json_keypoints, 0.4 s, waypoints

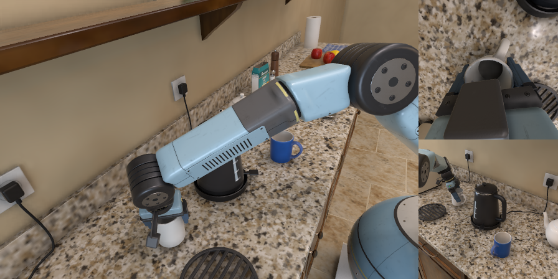R 533 -704 979, -27 -24 -93, -65 76 -1, 81. Camera 836 -325 1514, -68 -49 -54, -53 84 -9
{"arm": {"points": [566.0, -674.5, 1090.7, 565.9, -742.2, 979.4, 500.4, -664.8, 978.5]}}

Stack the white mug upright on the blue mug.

{"arm": {"points": [533.1, -619.5, 1142.9, 533.8, -683.6, 1031.6, 470.4, -617.7, 1030.9]}}
